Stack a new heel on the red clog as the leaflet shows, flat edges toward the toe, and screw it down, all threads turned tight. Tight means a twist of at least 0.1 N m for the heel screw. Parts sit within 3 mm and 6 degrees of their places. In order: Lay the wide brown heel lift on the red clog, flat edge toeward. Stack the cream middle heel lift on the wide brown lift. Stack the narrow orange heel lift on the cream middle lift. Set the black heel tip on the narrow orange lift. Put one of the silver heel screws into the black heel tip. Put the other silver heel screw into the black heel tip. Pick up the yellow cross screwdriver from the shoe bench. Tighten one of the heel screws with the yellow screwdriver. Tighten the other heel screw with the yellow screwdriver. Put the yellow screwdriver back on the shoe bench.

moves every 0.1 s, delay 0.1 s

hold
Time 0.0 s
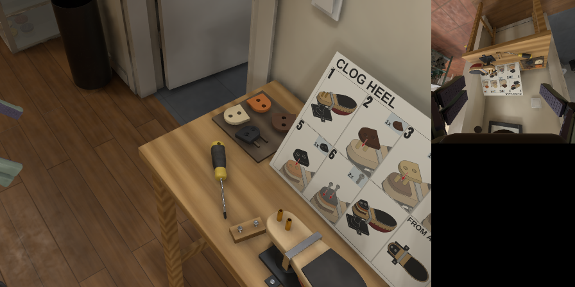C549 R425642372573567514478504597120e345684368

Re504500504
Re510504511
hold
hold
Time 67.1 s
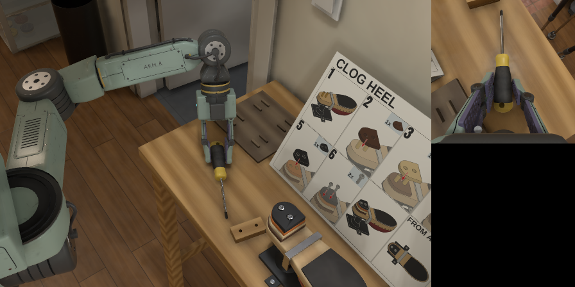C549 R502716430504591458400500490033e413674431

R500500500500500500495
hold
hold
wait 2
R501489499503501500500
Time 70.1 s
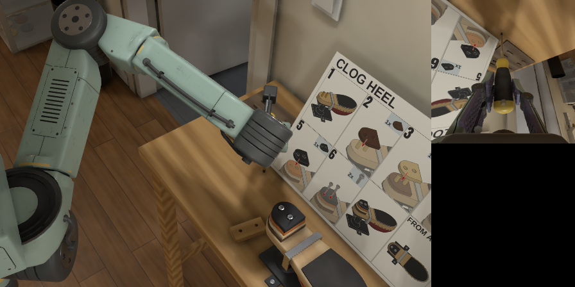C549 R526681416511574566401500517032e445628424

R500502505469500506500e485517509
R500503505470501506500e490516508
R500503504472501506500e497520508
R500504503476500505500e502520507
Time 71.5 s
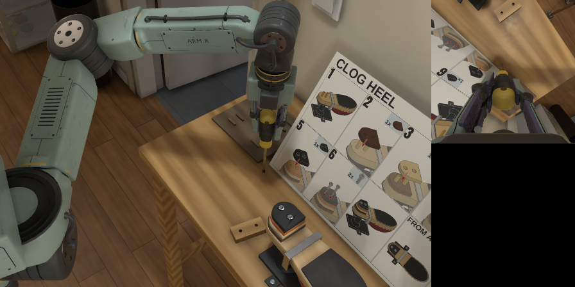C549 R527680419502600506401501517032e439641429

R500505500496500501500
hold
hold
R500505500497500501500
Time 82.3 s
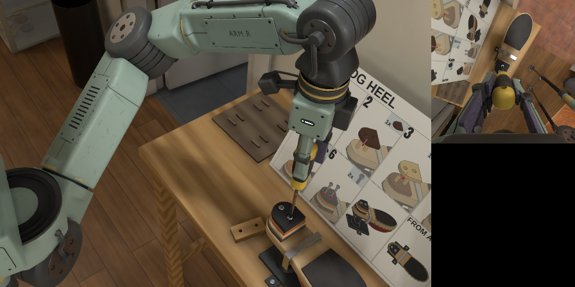C549 R535644367500600500437500423031e471625413

R497503500501560500500e497500502
R497503501501560500500e497501502
R497503502501560500500e497501502
R498503502501559500500e497500502
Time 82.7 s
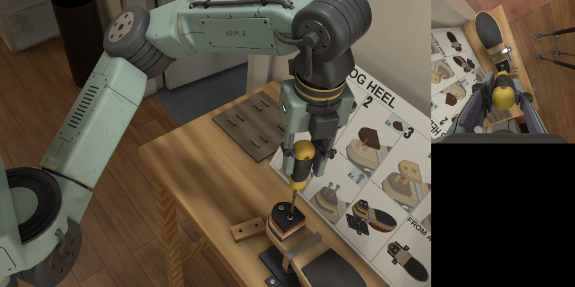C549 R534644367500600500401500489031e470626414

R498503503501560500500e496500502
R498503503501559500500e496500502
R499503503501559500500e496500502
R500503504501560500500e497500502
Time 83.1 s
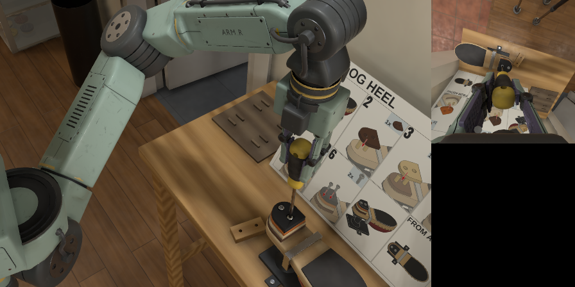C549 R533644368500600500429500571031e469626414

R501503504500560500500e497501502
R501503504500560500500e497501502
R502503504500560500500e498501502
R502503503500556500500e499501501
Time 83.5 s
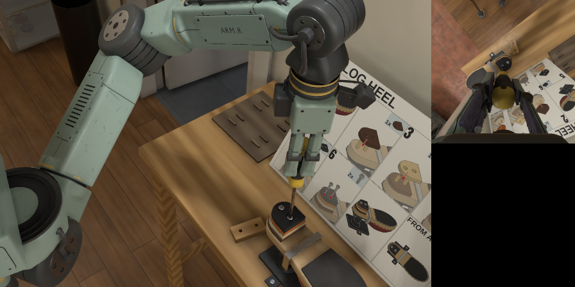C549 R532644369500600500511500599031e468625415

R502503502500535500500
R501503501500514500500
R501502500
hold
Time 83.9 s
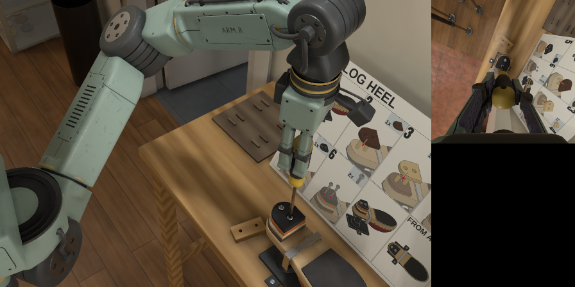C549 R533644370500600500550500586031e468626415

Re497497500
R500498500
R500494500500496500500e495492498
R499494499500476500500e489483495
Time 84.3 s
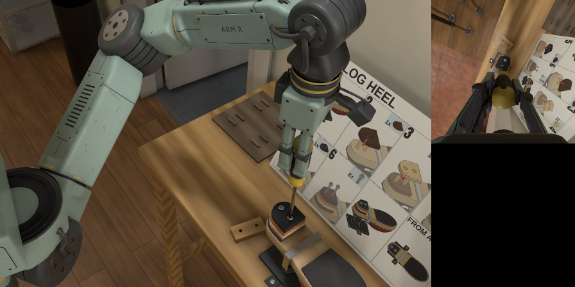C549 R533643370500600500550500587031e467625415

R498497497500455499500e483477494
R498499497500445499500e489486496
R499499496500442500500
R501500497499443500500e499496497
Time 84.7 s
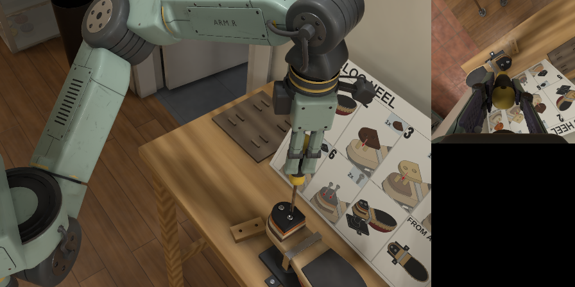C549 R532642369501600500485500599031e463618413

R501499496500443500500e503501499
R502500497500443500500e504502500
R503500497500442500500e504501499
R503500498500443499500e502499498
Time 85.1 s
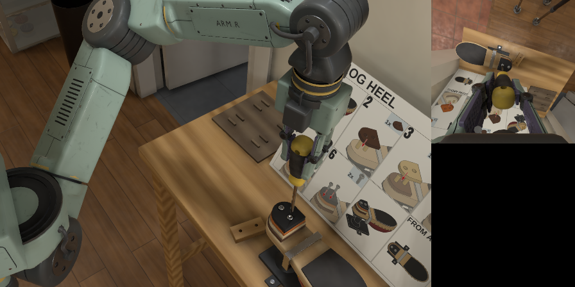C549 R533642367500600500410500543031e463617412

R503500498500442500500e502499498
R503500499500442500500e504502499
R504501500500442500500e504502500
R504500501500443500500e501499499
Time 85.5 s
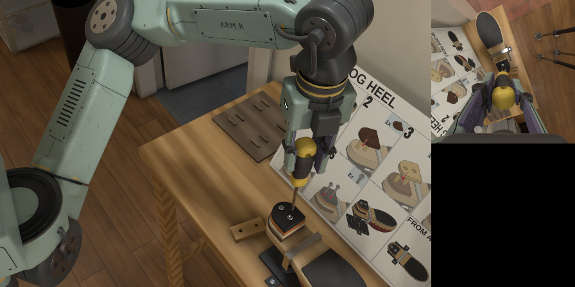C549 R535642367500600500409500459031e465617411

R503500501500443499500e500498499
R503500502500443499500e501501500
R502500503499441500500e502504501
R502500504499443500500e500501501
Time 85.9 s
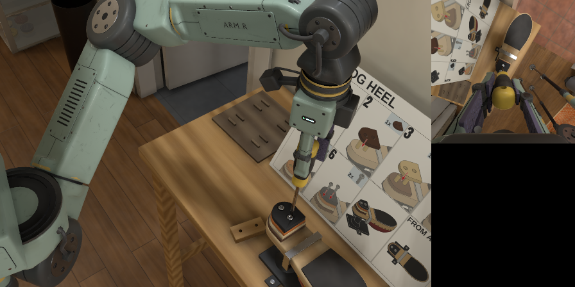C549 R536642367500600500463500407031e465617411

R501500504500444500500e499500501
R500500504500442500500e500501501
R499500504500443500500e498501501
R498500503500442500500e496499501
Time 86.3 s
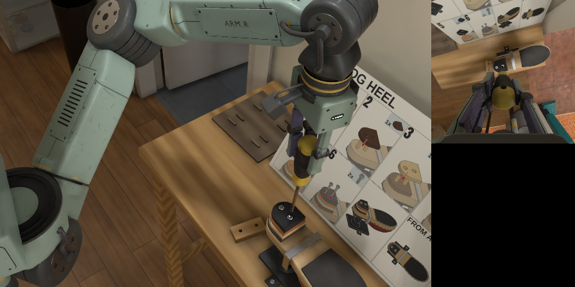C549 R536643369500600500547500412031e465618411

R498500502500447500500e499503503
R499503502500467500500
R500507501500492500500e502508504
R501506499500522500500e508513504
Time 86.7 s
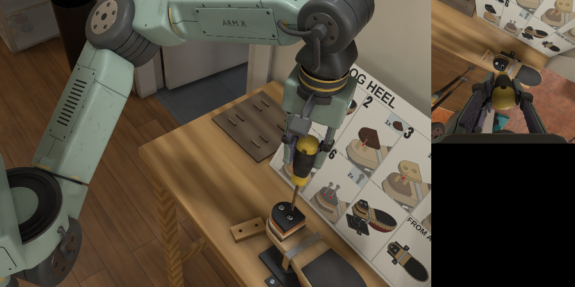C549 R536644370500600500589500454031e464618412

R502503497501546500500e512513503
R502503497501555500500
R501503497500557500500e512514502
R501503497500558500500e505506500
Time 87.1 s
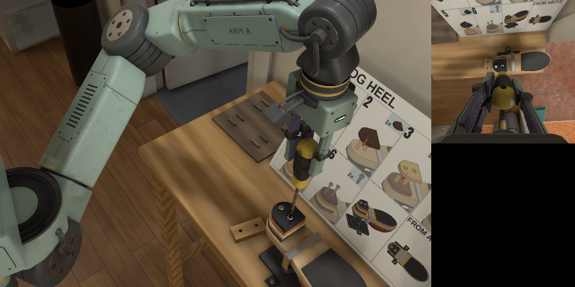C549 R536644369500600500543500410031e469624414

R500503497501559500500e502502500
R499503497501560500500e501501500
R498503498501559500500e500500500
R498503498501557500500e499500501
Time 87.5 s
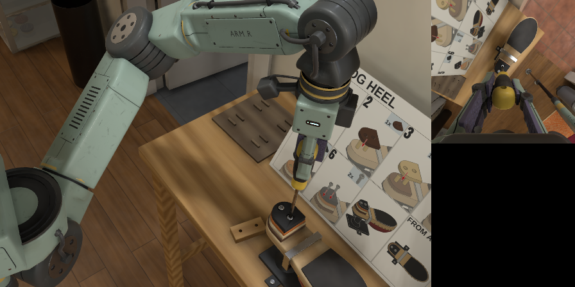C549 R536644367500600500449500414031e471626413

R497503499501559500500e498500501
R497503500501558500500e498500501
R497503500501559500500e497500502
R497503501501559500500e497500502
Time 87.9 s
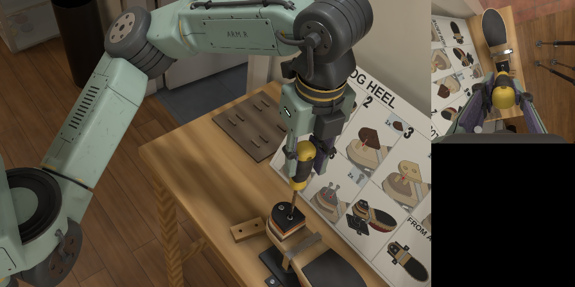C549 R534644366500600500404500474031e470626414

R497503502501558500500e496500502
R498503503500559500500e496501502
R498503503501559500500e496501503
R499503504501559500500e497501503
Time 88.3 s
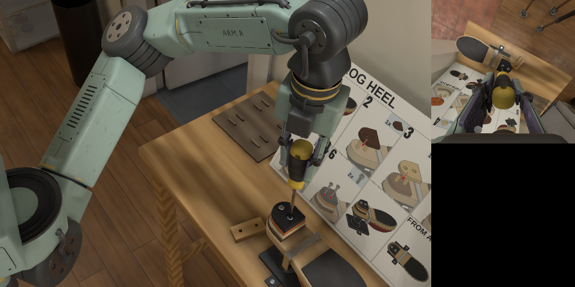C549 R533644367500600500417500556031e469626414

R500503504500559500500e496501503
R500503504500559500500e496501502
R501503504500559500500e497501502
R502503504500558500500e498500501
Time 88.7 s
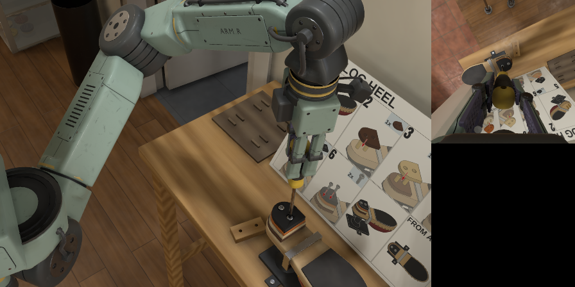C549 R532644369500600500490500600031e468626415

R503503503500555500500e499501501
R502503502500534500500
R501503501500513500500
hold
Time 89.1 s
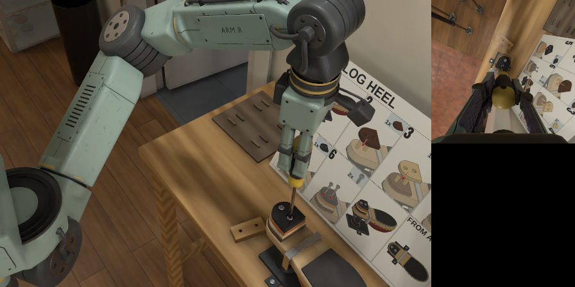C549 R533644370500600500550500587031e468626415

hold
R500498500e496493498
R500494499500496500500e494488496
R499494498500476500500e489483495
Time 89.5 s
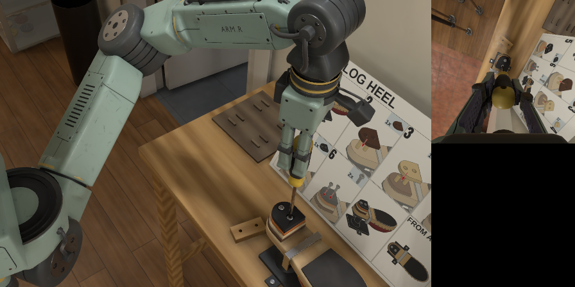C549 R533643370500600500549500587031e467624415

R498497497500455500500e485479494
R499499497500445499500e490486496
R500499496500443499500e495491496
R500500496500443500500e499495497
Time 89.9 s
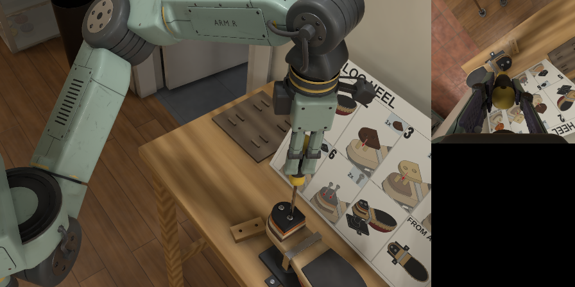C549 R533642368501600500475500597031e462617412

R501500496500443500500e502499498
R502500497500443500500e504501499
R503500498499442500500e505502499
R503500498499444500500e502499498
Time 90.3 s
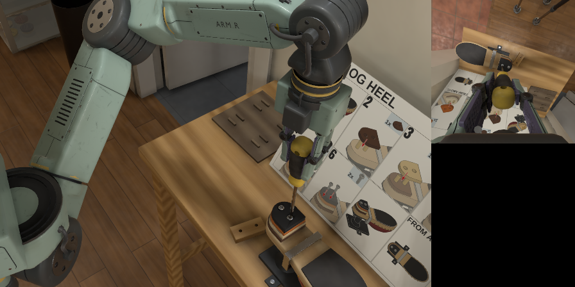C549 R533642367500600500410500544031e463617412

R503500498500442500500e502499498
R504500499500442500500e505501499
R504500500500442499500e505502499
R504500501500443500500e501499498
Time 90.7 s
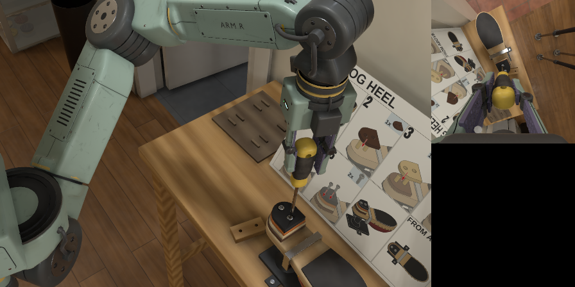C549 R535643367500600500409500460031e465617411

R503500502500442500500e501498498
R503500502500442500500e502500500
R502500503500444500500e500500500
R502500504500443500500e498499500
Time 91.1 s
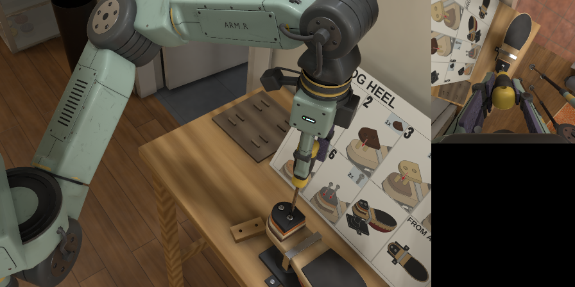C549 R536643367500600500462500407031e465617411

R501500504500443499500e499501501
R500500504500442499500e498500501
R499500504500442500500e496499501
R498499503500443500500e498500501
